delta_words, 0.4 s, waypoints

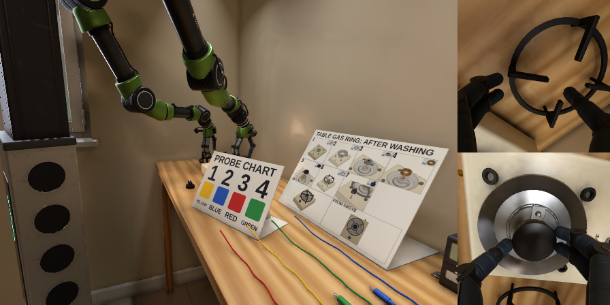R 75 247 1181, -2 100 -2, -80 -3 -60, 53, tips 0 -36 145, 12 35 147, -12 35 146. L -98 263 1374, 7 98 17, 36 -19 91, 78, tips 0 48 145, 12 -47 147, -12 -47 147. Base. Camera 359, 0 19 98, 100 -1 0

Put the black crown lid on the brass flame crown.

R up 1 tipaway 0 open 10t500495500i500504500m500504500 L down 43 near 1 tipaway 0 close 19t500487500i500512500m500512500 B500500500
